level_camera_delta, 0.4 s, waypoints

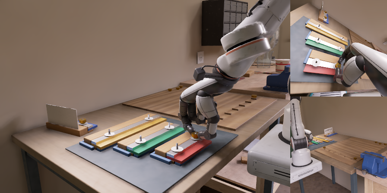R 136 282 647, 0 100 0, -45 0 89, 7, tips 23 45 155, 26 85 157, 9 63 99, -14 59 88, -30 57 79. Camera 317, -1 24 97, 100 4 0

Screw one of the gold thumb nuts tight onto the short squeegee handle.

R499500500500500500506t494496500i507504500m500500500r500500499l500500500
